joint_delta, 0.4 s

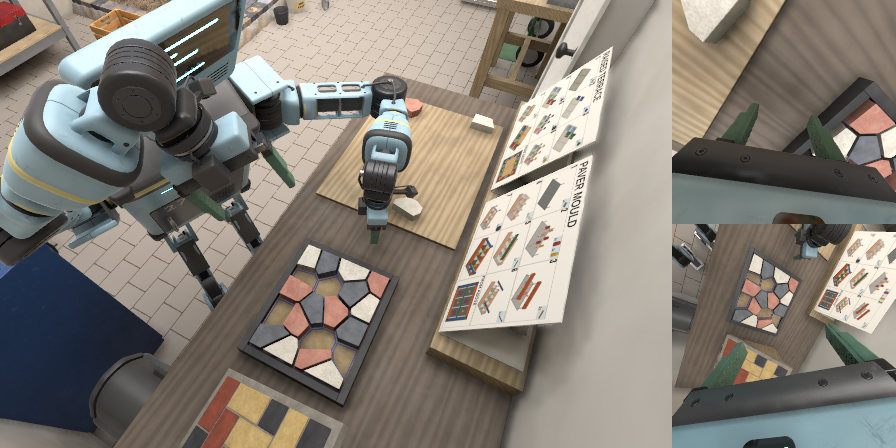R joints 157 8 -77 61 -62 102 -89, 471 12 495, 19 31 -93, 39 85 36, 110. L joints 108 64 -78 117 -91 95 102, 443 316 85, 0 0 -100, 76 -65 0, 68. Torso joints 411. Base. Camera 819 -101 927, -44 34 -83, 62 78 -1

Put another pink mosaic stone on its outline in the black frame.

L467675526497508477442500 B500500500
